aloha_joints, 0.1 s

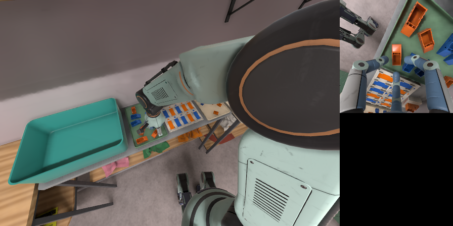R joints -38 14 114 -10 43 25, 324 258 50, 0 0 -100, 94 34 0, 41, tips 0 -28 147, 25 14 146, -25 14 146. Torso joints 174. Camera 50 206 592, 56 -3 -83, -6 -100 0
[-0.657, 0.250, 1.992, -0.177, 0.755, 0.432, 0.29, 0.000, -0.028, 0.147, 0.025, 0.014, 0.146, -0.025, 0.014, 0.146, 0.174]

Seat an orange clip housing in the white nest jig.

[-0.649, 0.272, 2.007, -0.174, 0.711, 0.427, 0.29, 0.000, -0.028, 0.147, 0.025, 0.014, 0.146, -0.025, 0.014, 0.146, 0.174]
